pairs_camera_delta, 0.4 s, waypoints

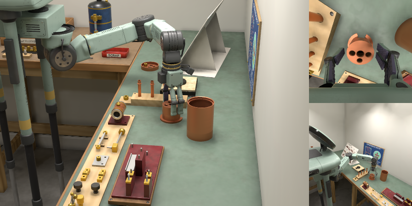R 60 11 1675, 1 90 43, 38 40 -84, 86. Camera 783, -1 -90 -43

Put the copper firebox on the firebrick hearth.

position x=+0 y=+0 z=+0 rotation rx=+0.1 ry=+0.0 rz=-0.1 grip=-40
